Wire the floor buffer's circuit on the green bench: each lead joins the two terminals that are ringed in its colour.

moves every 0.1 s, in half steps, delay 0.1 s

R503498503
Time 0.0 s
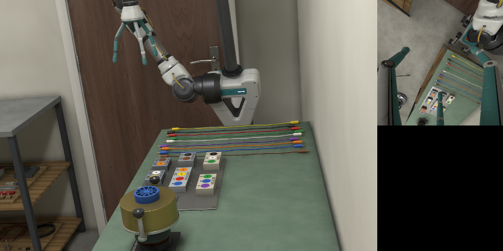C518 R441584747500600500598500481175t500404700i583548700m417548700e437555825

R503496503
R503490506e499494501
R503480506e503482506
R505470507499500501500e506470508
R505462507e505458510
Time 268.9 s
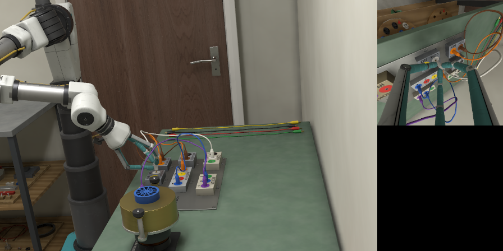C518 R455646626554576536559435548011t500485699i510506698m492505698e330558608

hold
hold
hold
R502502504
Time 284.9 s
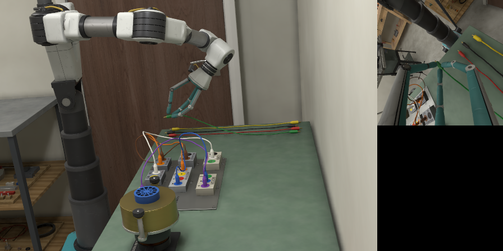C518 R470631711433574497574567504011t500485699i510504699m492504698e462543653

R518414419506464446500e432416397
R522444403510462444500e418442389
R524466394513462444500
R524484391519462444500
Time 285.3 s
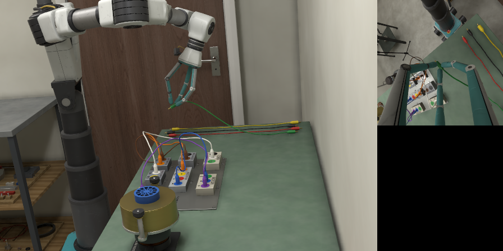C518 R476619697462592490589540523011t500485700i510504699m492504698e452528636

R524490391522462444500
R524494391525462444500
R524496389526462445500
R525498387529462445500
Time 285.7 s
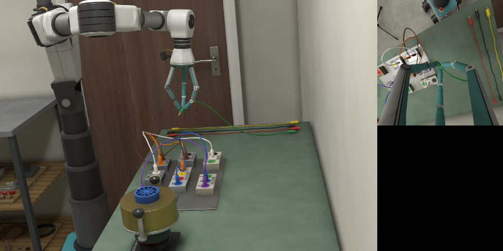C518 R483618678495600498589505546011t500485700i510504699m492504698e431529614

R528500384532462448500
R528500381535464450500
R532502377536464452500
R533510373538466456500
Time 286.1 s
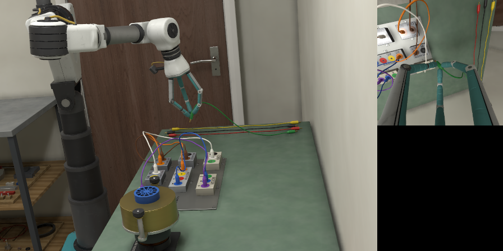C518 R490618660522596519573470561011t500485700i510504699m492504698e400537598

R536524373538468459500
R534554384535476465500
R529584404530482468500
R519604436519490479500
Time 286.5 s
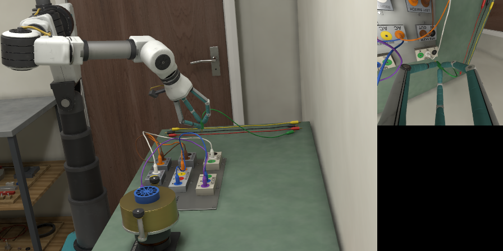C518 R497623641537582545553442562011t500485700i510504699m492504698e382541595

R510604466509496487500
R502584489e538502503
R497560500e530502503
R497532503e521498501
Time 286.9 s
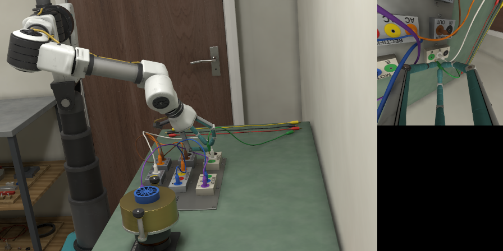C518 R499639635541575551546434559011t500485700i510504699m492504698e386543596

hold
hold
hold
hold
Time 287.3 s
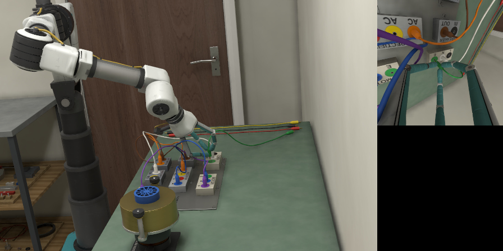C518 R499643635541576551546434560011t500485700i510504699m492504698e388542596

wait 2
R497502503504500498500
R499508504506500497500
R499510504506500497500
R502508504
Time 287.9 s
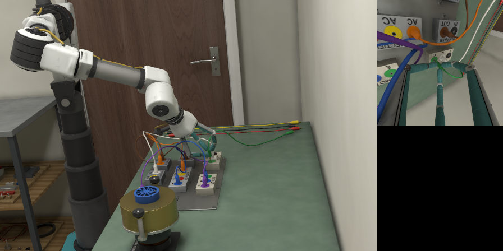C518 R499643635542574552546433559011t500485700i510504699m492504698e389543596

R502506504
R500504506
R499504504
R497504503
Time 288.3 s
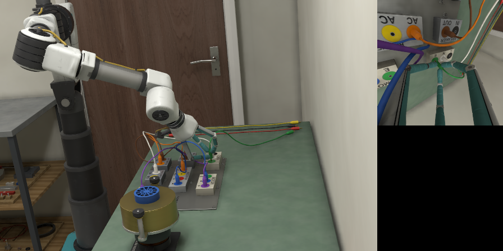C518 R500645635542573553545432558011t500485700i510504699m492504698e390543596

R497504503
R497504503
hold
hold
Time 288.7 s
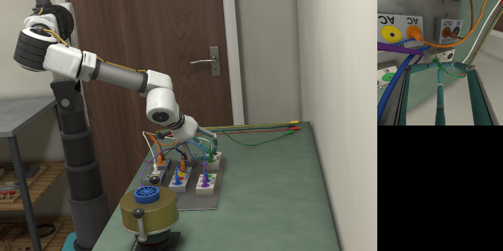C518 R500646635543573553545432558012t500485700i510506699m492506698e391543596

hold
hold
hold
hold
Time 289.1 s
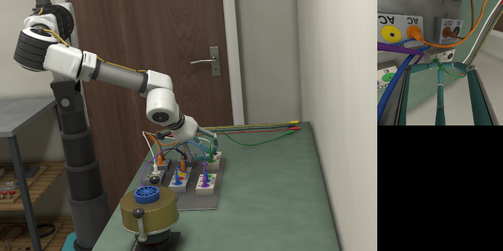C518 R500646635543573553545432558012t500485700i510506699m492506698e391543596

hold
R497500503
R499500504500498500500
R501500501500490500500
